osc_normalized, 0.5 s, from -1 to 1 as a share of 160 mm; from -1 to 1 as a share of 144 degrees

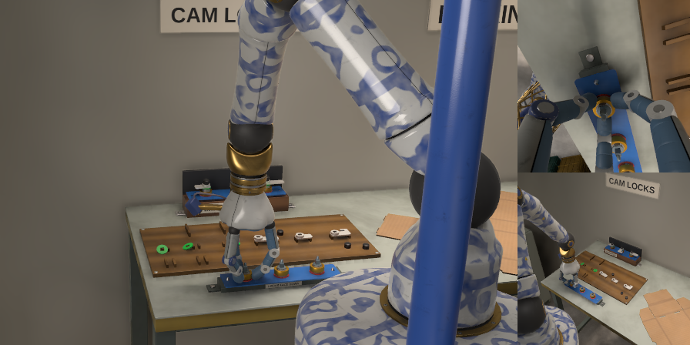R 434 64 21, -1 1 -100, 41 -91 -2, 19, tips 0 -17 146, 15 8 146, -15 10 146. Base. Camera -553 733 621, 77 -54 -33, -56 -83 3

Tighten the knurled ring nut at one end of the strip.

[0.000, 0.002, -0.003, -0.005, 0.009, -0.411, 0.94, 0.000, 0.000, 0.000, 0.000, 0.000, 0.000, -0.008, -0.007, 0.005, 0.000, 0.000, 0.000]
